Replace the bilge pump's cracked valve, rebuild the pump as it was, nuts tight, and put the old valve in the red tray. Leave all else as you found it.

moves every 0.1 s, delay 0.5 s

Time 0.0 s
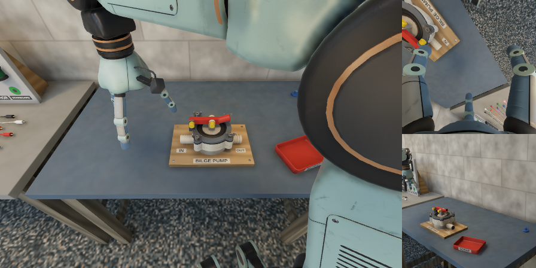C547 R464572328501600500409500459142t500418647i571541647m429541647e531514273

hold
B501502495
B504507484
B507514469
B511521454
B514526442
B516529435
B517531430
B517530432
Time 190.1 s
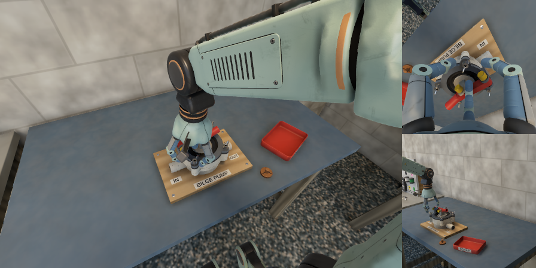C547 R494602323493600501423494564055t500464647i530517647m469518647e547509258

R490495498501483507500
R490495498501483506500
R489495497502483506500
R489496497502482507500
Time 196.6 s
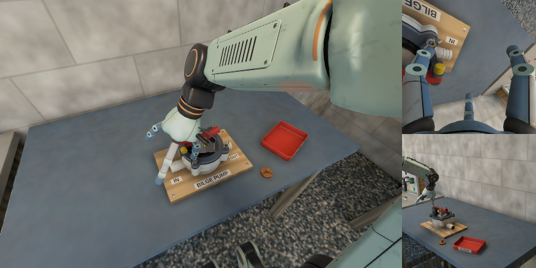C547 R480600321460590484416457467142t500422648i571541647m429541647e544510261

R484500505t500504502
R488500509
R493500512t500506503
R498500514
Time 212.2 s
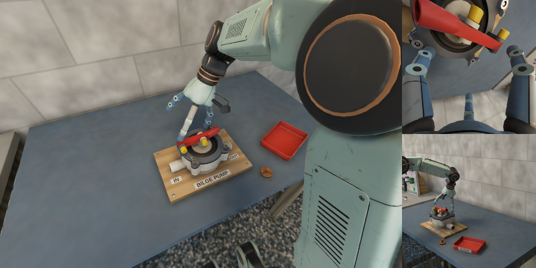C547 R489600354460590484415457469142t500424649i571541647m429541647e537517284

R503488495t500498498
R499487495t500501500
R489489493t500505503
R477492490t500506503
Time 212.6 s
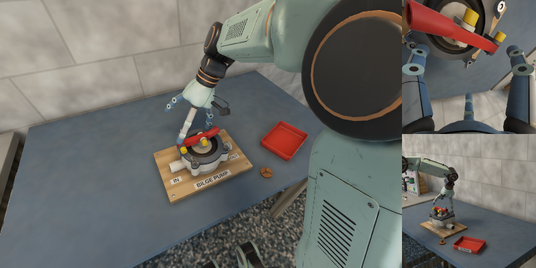C547 R489600351460590485415457468142t500415646i571541647m429541647e538516281

R465495487
R463499486
R471504489
R482509493
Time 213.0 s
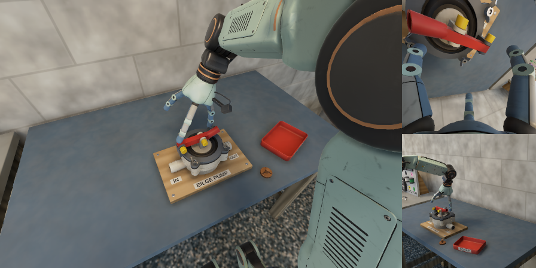C547 R488595348460591485416457467142t500412644i571541647m429541647e538515278

R492515496
R492515495
R482508489
R476502494
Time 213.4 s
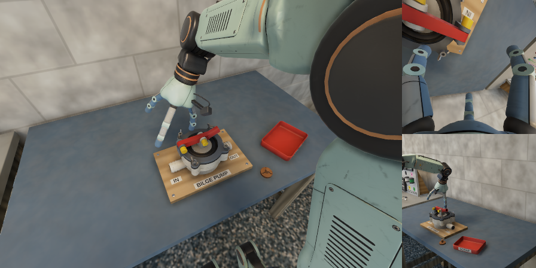C547 R474594343461591485415458467142t500418646i571541647m429541647e537514277

R481500513
R494501527t500504502
R514501527t500504502
R526500513
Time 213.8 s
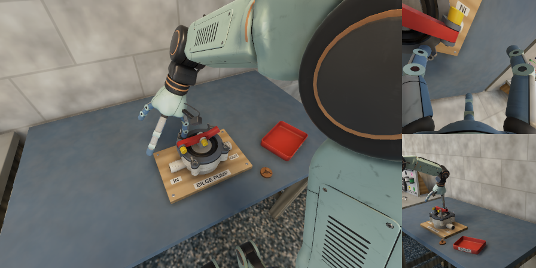C547 R469599340461591485416458467142t500418646i571541647m429541647e535515278

R525500489t500497499
R510500473t500495498
R488500472t500496498
R476500486t500499499
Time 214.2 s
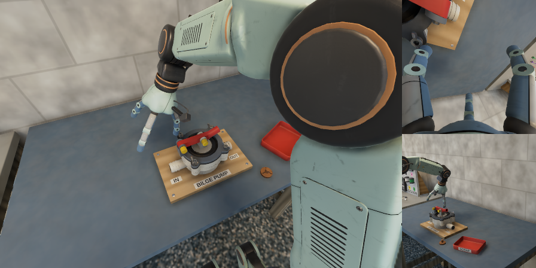C547 R464600345461591484415458468142t500421648i571541647m429541647e531518283

R476500509
R489500525t500504502
R509501531t500504502
R523501519
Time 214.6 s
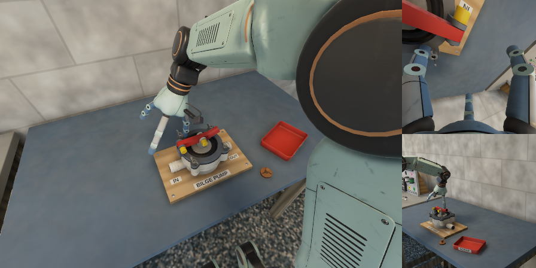C547 R470600341460591485416458467142t500416646i571541647m429541647e535515279

R526501495
R514500476t500496498
R493500470t500496498
R478500481t500498499
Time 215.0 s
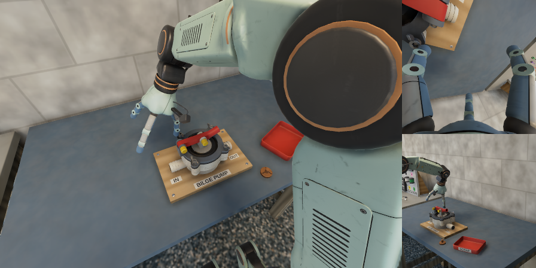C547 R464600345461591484415458468142t500420647i571541647m429541647e532517282

R475500504
R485501522t500504502
R504501531t500505502
R520501523
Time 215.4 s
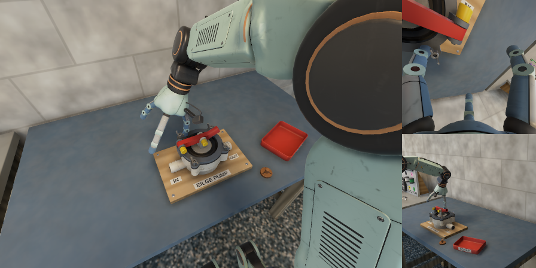C547 R471600343460590485416457467142t500418647i571541647m429541647e534516279

R527501500
R518500480t500496499
R498500470t500496499
R481500477
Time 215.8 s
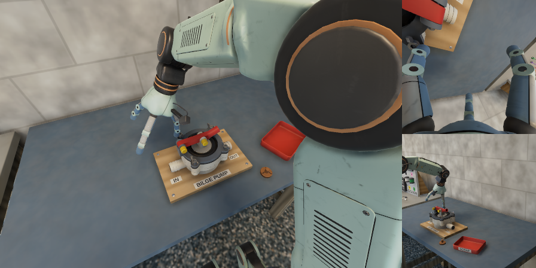C547 R463600344461591484415458468142t500418647i571541647m429541647e532517282

R474500498
R481501518
R498501529t500504502
R514500525t500503501
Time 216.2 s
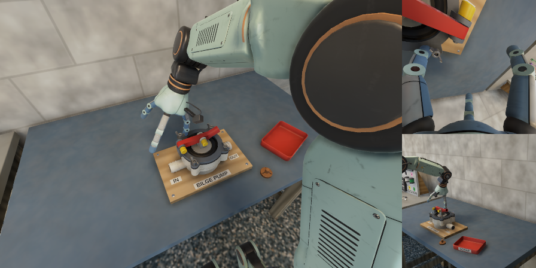C547 R471600344460590485416457467142t500419647i571541647m429541647e534516280

R526500506
R525500488t500496498
R512500478
R498500478t500496498
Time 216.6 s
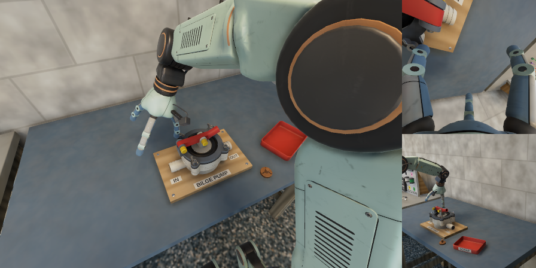C547 R463600341461591485415458468142t500416646i571541647m429541647e532517281

R489500484
R485500492
R484500498t500504502
R486500504
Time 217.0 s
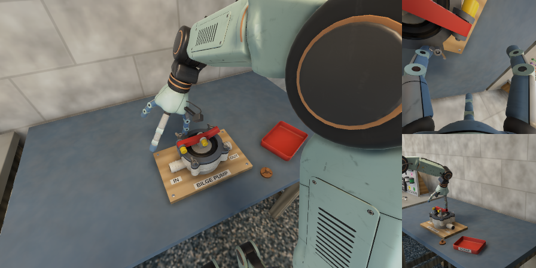C547 R471600344460590485416457467142t500419647i571541647m429541647e534516281

R489500508t500506503
R493500511t500507503
R497500514t500507503
R500500512
